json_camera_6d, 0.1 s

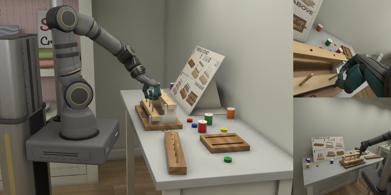R 25 13 1354, 8 97 23, 81 7 -58, 0, tips 14 30 90, 16 45 92, 5 36 59. Base. Camera 465, 0 -97 -26
{"arm": {"position": [0.025, 0.013, 1.354], "rotation": [0.577, -0.227, 0.784, 0.813, 0.070, -0.578], "gripper": 0.000, "thumb": [0.014, 0.030, 0.090], "index": [0.016, 0.045, 0.092], "middle": [0.005, 0.036, 0.059]}, "base": [0.000, 0.000, 0.000]}

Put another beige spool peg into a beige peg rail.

{"arm": {"position": [0.025, 0.015, 1.354], "rotation": [0.577, -0.228, 0.784, 0.813, 0.070, -0.578], "gripper": 0.000, "thumb": [0.014, 0.029, 0.090], "index": [0.016, 0.046, 0.092], "middle": [0.005, 0.036, 0.060]}, "base": [0.000, 0.000, 0.000]}
